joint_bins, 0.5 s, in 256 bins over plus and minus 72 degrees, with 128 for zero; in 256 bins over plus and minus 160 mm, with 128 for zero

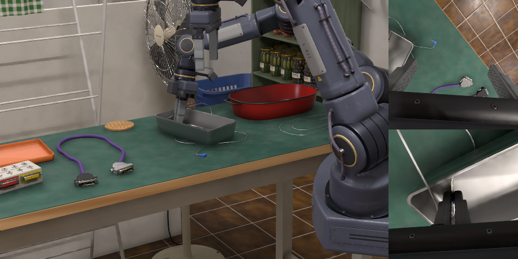R joints 27 51 31 63 -33 65 -38, 621 -293 29, 12 23 -97, -66 74 9, 5. L joints -40 33 -1 66 -15 94 40, 446 -13 276, 0 0 -100, 0 100 0, 110. Torso joints 424. Camera 20 1460 596, 29 -91 -31, -96 -29 -3

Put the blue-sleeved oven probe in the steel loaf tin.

128 128 128 128 128 128 128 37 128 128 128 128 128 128 128 255 128
